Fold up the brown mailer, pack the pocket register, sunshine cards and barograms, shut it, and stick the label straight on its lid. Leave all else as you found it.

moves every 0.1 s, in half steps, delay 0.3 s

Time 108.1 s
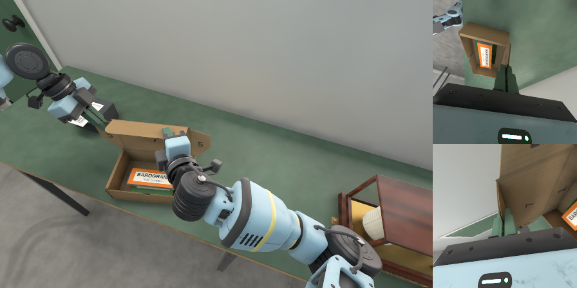C554 R476607336463519591498598478002e568609262 L431618348544589494511501599002e355568294

R500500500500498500500
R500492504476498502500
R501488506456498504500
R501486506446498505500
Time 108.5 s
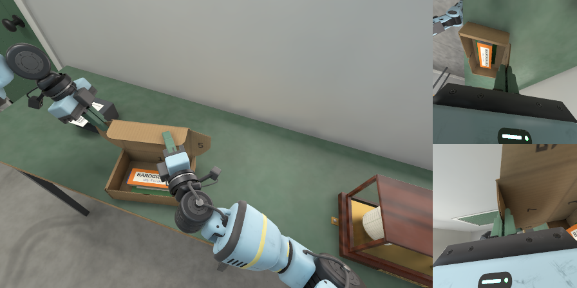C554 R476608336463500593500600500002e565621251 L431618347544589494511501599002e355568294

R503486506442500505500
R503488506444500505528
R503490508448500505500
R516492504458500504532
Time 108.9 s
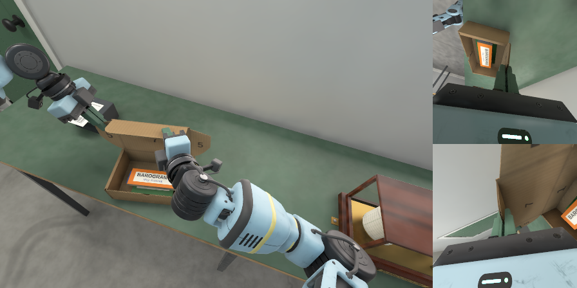C554 R476606336462530587497594467002e566612261 L431618348545589494511502599002e355569293

R542494498474500502500
R572498495486500501500
R592500495486500501500
R588504500474500502500
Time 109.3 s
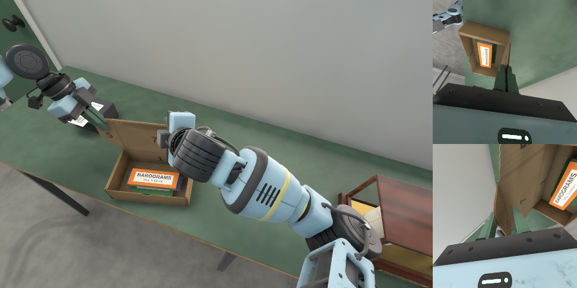C554 R478604337460557572495577437038e566601270 L431618348546589494511502599002e355569293

R573508507456500502500
R547512512442500503500
R525512514434500506500
R511512513434500506500
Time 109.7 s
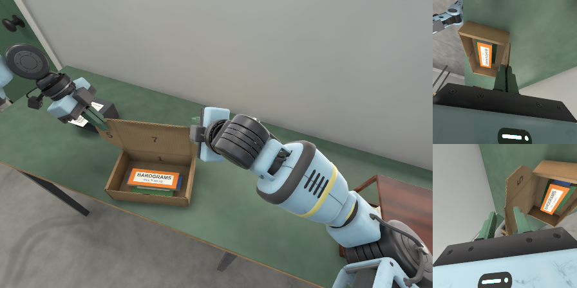C554 R496604336459567562494566425038e578593262 L431618348545589494510502599002e355569293

R509512511434500504500
R501520508444500503500
R488536505460500502500
R480548504478500502500
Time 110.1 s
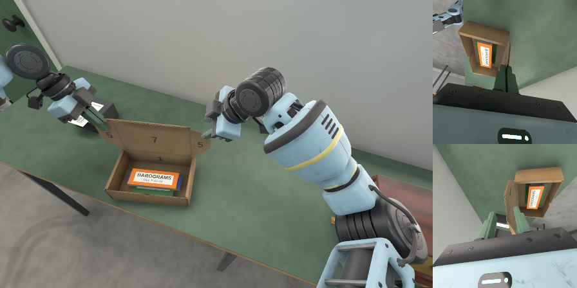C554 R502607339456586525492524403038e574588270 L431618348546589494511502599002e355569293

R478550502
R484536501498500500462
R492516501
hold
